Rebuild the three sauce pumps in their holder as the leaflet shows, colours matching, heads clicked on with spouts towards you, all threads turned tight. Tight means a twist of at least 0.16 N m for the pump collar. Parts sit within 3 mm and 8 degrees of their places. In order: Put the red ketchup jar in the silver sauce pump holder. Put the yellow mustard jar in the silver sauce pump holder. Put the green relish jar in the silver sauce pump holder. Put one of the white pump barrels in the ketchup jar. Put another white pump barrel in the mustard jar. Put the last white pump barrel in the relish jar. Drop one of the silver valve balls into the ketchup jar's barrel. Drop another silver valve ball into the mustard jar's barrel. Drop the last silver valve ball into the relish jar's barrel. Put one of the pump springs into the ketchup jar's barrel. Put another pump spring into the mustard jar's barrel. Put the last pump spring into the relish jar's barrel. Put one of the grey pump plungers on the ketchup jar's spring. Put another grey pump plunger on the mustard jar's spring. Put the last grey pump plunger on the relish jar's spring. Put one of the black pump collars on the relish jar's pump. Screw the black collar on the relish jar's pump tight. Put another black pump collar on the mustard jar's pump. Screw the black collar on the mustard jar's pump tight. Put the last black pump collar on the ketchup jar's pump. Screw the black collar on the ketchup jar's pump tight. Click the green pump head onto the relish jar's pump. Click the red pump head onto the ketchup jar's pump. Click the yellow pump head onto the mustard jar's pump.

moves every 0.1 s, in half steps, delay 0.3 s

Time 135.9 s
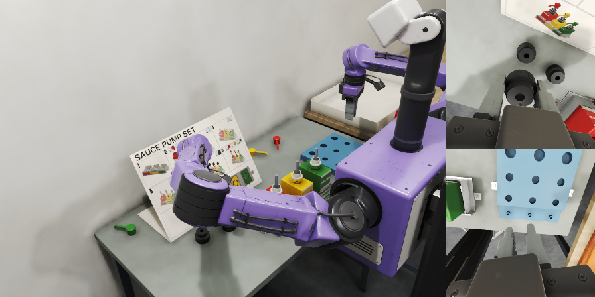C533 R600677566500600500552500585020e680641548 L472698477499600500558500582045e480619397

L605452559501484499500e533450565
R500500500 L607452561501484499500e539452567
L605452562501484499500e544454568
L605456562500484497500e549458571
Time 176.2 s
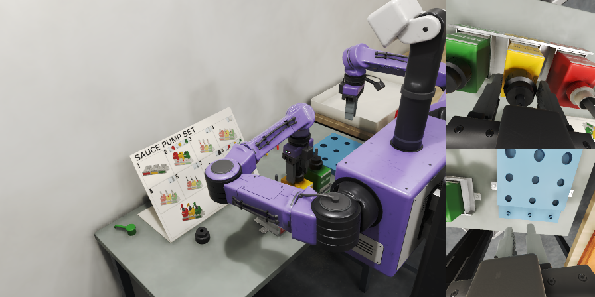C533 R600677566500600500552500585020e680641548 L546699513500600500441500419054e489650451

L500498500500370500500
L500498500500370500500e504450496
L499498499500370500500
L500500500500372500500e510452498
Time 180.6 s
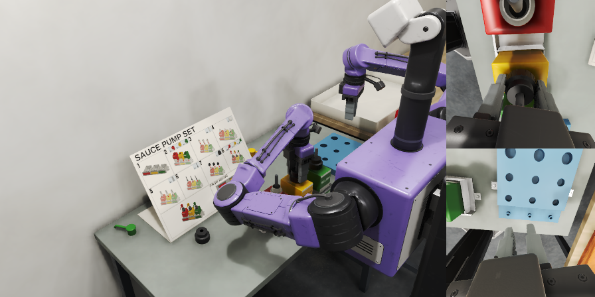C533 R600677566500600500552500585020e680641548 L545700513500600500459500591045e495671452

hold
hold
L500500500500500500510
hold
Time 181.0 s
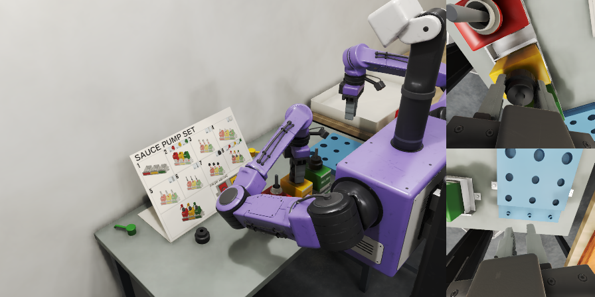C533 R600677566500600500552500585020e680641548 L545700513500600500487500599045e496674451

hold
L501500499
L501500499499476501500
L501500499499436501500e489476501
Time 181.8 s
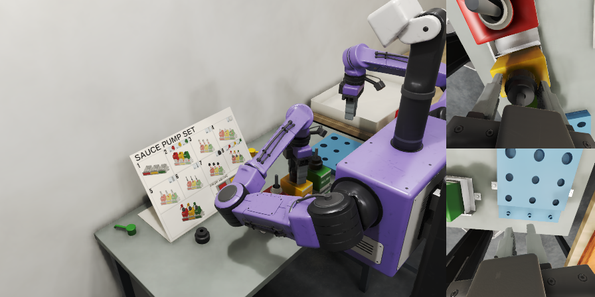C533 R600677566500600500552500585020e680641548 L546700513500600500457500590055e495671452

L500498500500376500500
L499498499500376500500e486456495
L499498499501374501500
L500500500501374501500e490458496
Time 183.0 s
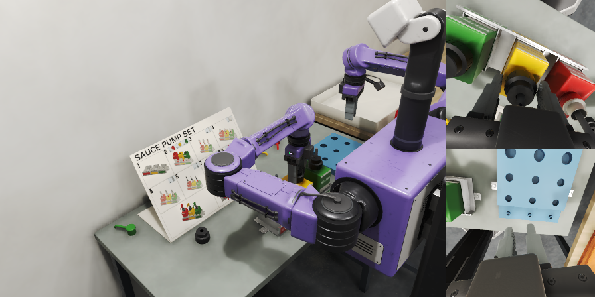C533 R600677566500600500552500585020e680641548 L546700513500600500453500412055e489646451

L500500500500376500500e507448495
L501498499500376500500e510452498
L500498500500376500500
L500498500500376500500e516452501
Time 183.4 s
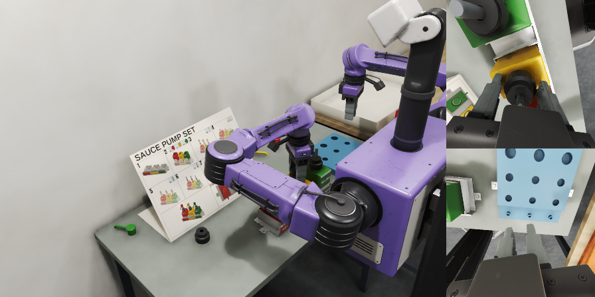C533 R600677566500600500552500585020e680642548 L545700513500600500537500407055e490635451

L500500500500376500500
L501500499500376500500e518452498
L500498500500376500500
L500498500500376500500e524450497
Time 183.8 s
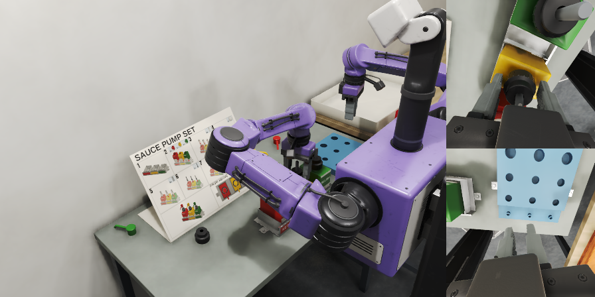C533 R600677566500600500552500585020e680641548 L546700513500600500587500450055e492628451

L500498500501398499500
L499500499501438499500
hold
hold
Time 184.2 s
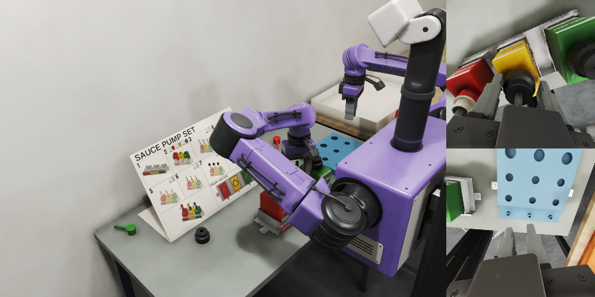C533 R600677566500600500552500585020e680642548 L546700513500600500595500531055e497617450

L500500500500500500485
hold
hold
hold
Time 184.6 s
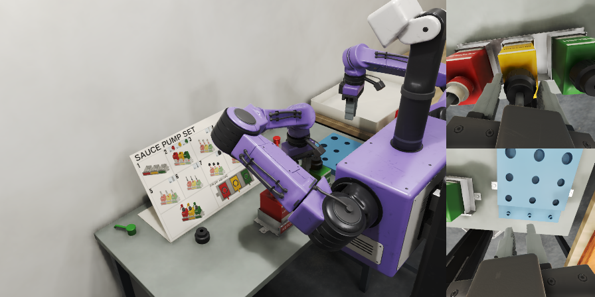C533 R600677566500600500552500585020e680642548 L545700513500600500591500542045e498616450

L500500500500526500492
L500500500500570500500e483532501
L500500500500608500500e475548501
L500500500500626500500e473558503
L500500500500630500500
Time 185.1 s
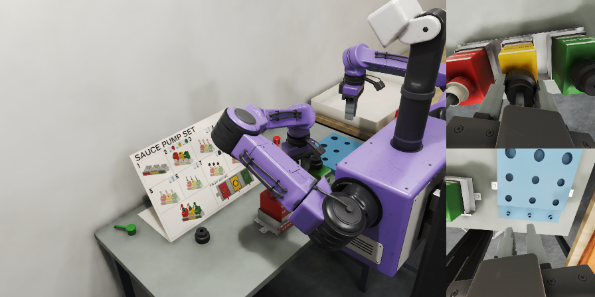C533 R600677566500600500552500585020e680642548 L545700513500600500594500534045e497618450

L500500500500632500500e479556503
L500500500500632500500e480558501
L500500500500634500500
L500500500500632500500e486558501
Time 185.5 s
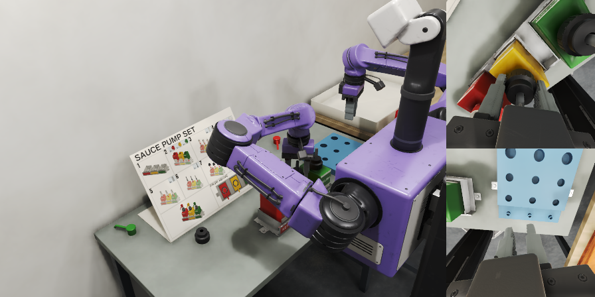C533 R600677566500600500552500585020e680642548 L545700513500600500591500459045e493627450

L500500500500632500500
L500500500500632500500e490554499
L500500500501634499500e493552499
L501500499501634499500e496558502
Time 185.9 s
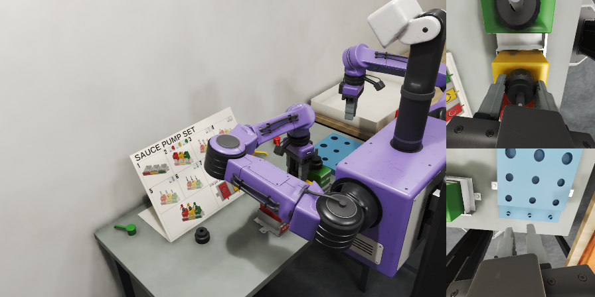C533 R600677566500600500552500585020e680642548 L545700513500600499542500409045e491635451

L501500499500632500500
L501500499500632500500e500554500
L501500499500632500500
L500500500499632499500e506556503
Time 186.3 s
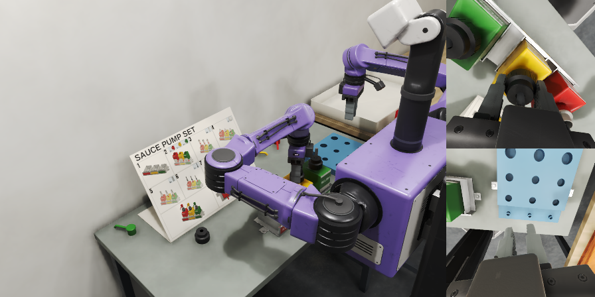C533 R600677566500600500552500585020e680642548 L545700513500600500462500407045e489645451

L500500500499634499500
L501500499499634499500e510556501
L501500499500632500500
L501500499500632500500e516556501
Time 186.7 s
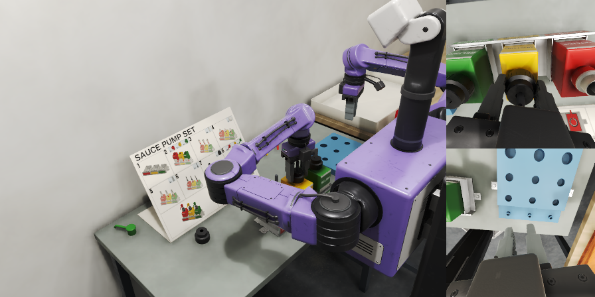C533 R600677566500600500552500585020e680642548 L545700513499600500407499464045e490654451

L501500499500632500500
L500500500499632499500e518554500
L500500500499632499500
L500500500499608499500
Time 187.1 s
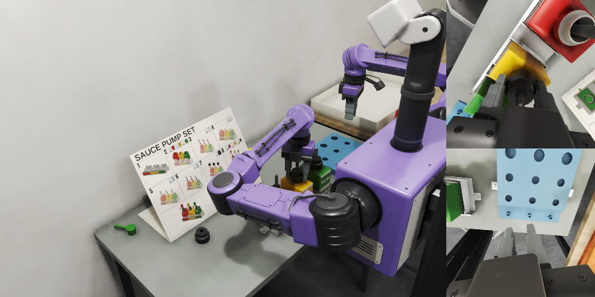C533 R600677566500600500552500585020e680642548 L546700513499600500415499553045e493666451

L500500497500566500500
hold
hold
L500500500
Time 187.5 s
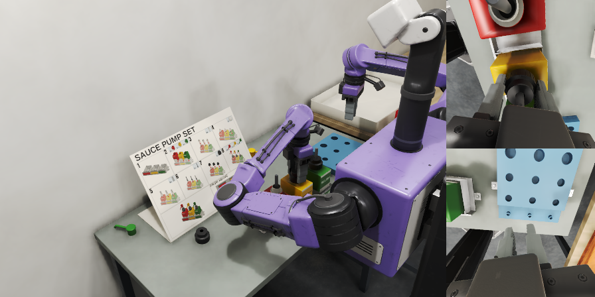C533 R600677566500600500552500585020e680642548 L545700513500600500468500595045e495672452

hold
L500500500499500499510
L500500500499500499509
hold
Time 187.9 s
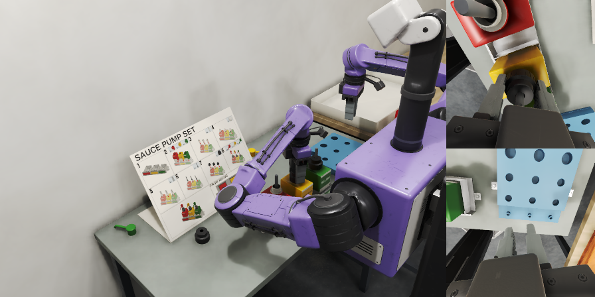C533 R600677566500600500552500585020e680642548 L545700513500600500479500598045e495673451

hold
L501500499500476500500e499498499
L501500499500434500500
L499500499500396500500e483464498
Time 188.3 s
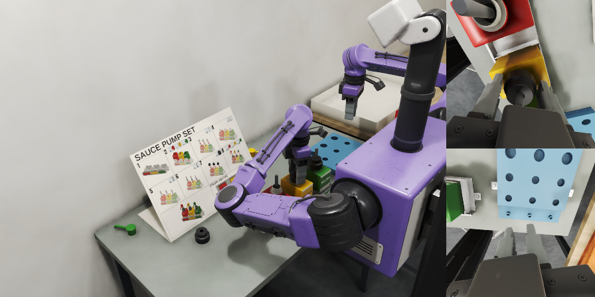C533 R600677566500600500552500585020e680642548 L545700513500600500479500598054e495673452

L499500499500378500500
L499498499500374500500e481454497
L500498500500374500500
L500498500500372500500e487452499
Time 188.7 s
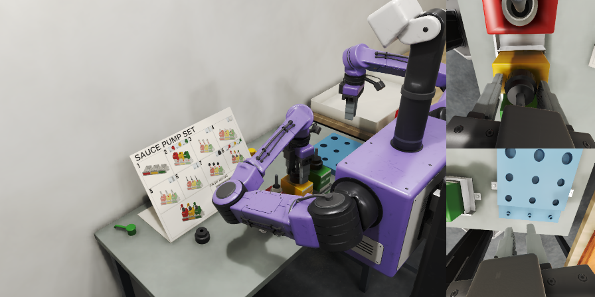C533 R600677566500600500552500585020e680642548 L545700513500600500433500574054e493667451

L500500500500372500500
L500500500500372500500e492450500
L500500500500372500500e491452498
L500500500500372500500
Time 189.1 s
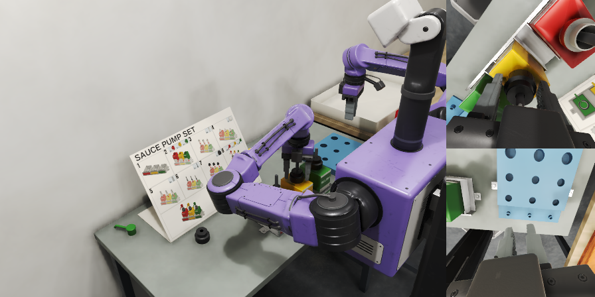C533 R600677566500600500552500585020e680642548 L546700513500600500400500505054e490659451

L500500500500374500500e496452499
L500498500500374500500e499450499
L499498499500374500500e500452497
L499498499500372500500e503452500
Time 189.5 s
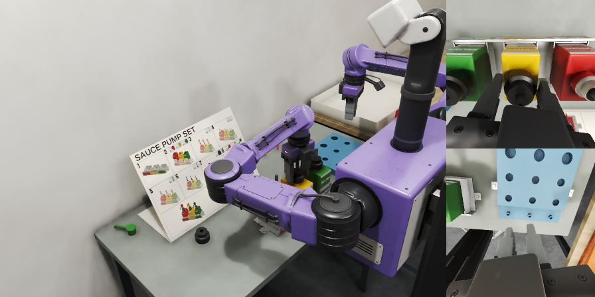C533 R600677566500600500552500585020e680642548 L546700513500600500426500433054e489649451

L500500500500372500500
L500500500500372500500e507452501
L500500500500372500500
L500498500500372500500e510452498
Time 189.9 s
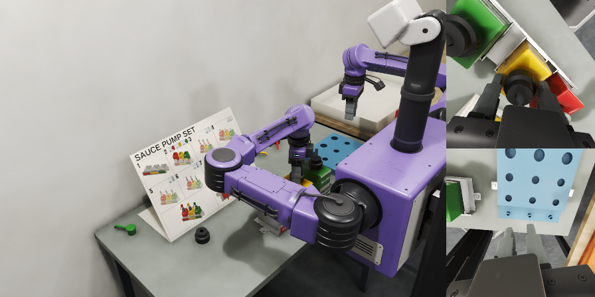C533 R600677566500600500552500585020e680642548 L545700513500600500496500400054e489641451

L500498500500374500500
L501500499500374500500e514452499
L500500500500374500500
L500498500500372500500e520450499
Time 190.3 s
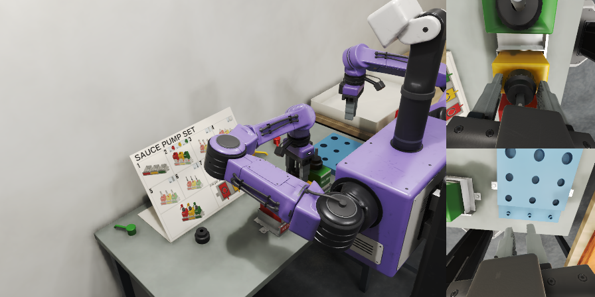C533 R600677566500600500552500585020e680642548 L545700513500600500560500420054e491634451

L500498500500372500500
L500498500501396499500e518460498
L500500500501438499500
hold
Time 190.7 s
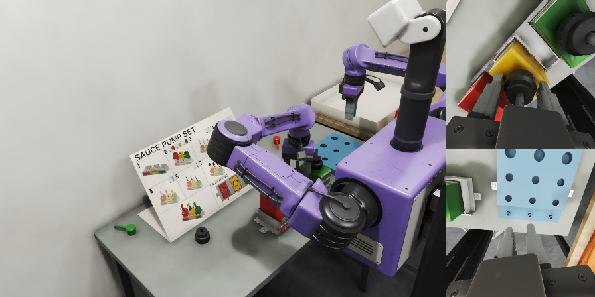C533 R600677566500600500552500585020e680642548 L545700513499600500599500486054e494624451

hold
L500500500500500500486
hold
hold
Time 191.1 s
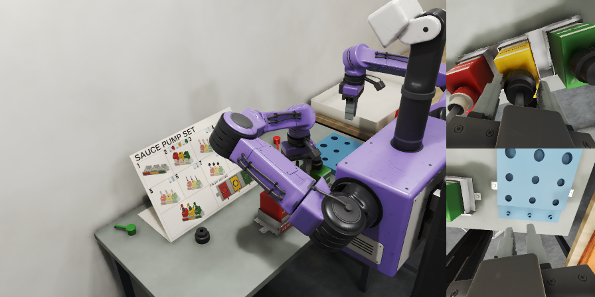C533 R600677566500600500552500585020e680642548 L545700513500600500597500524054e496619450

hold
L500500500500524500492
L501500499500564500500e486528501
L501500499500602500500
L500500500500620500500e477552501
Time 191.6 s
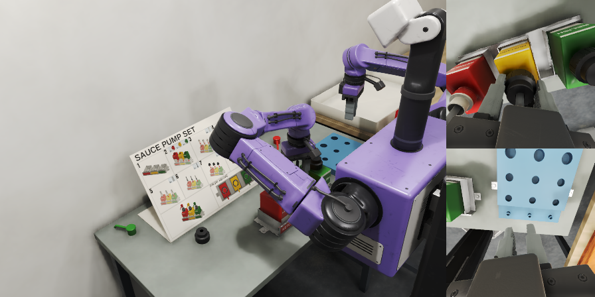C533 R600677566500600500552500585020e680642548 L545700513500600500597500523045e496619450

L500500500499624499500
L500500500500624500500e480556501
L499500499500624500500
L499500499500626500500e486556501
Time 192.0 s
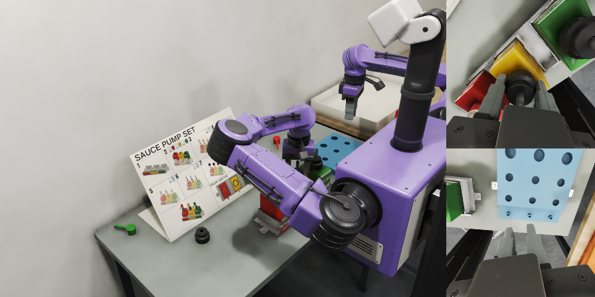C533 R600677566500600500552500585020e680642548 L546700513500600500593500464045e493627450

L500500500500626500500
L501500499500626500500e492552500
L501500499500626500500e495554503
L500500500500624500500
